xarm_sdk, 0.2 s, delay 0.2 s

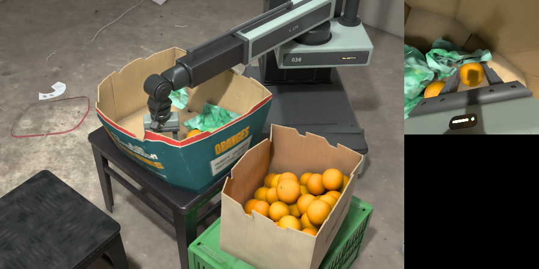R 519 -548 450, 0 0 -100, 8 -100 0, 63. Camera 1711 -391 1563, -75 -2 -66, 0 100 -3
arm.set_servo_cartesian([519.2, -548.3, 449.7, 179.8, 0.0, 4.8])
arm.set_gripper_position(488)

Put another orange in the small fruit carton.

arm.set_servo_cartesian([519.2, -548.4, 467.6, 179.8, 0.0, 4.8])
arm.set_gripper_position(443)
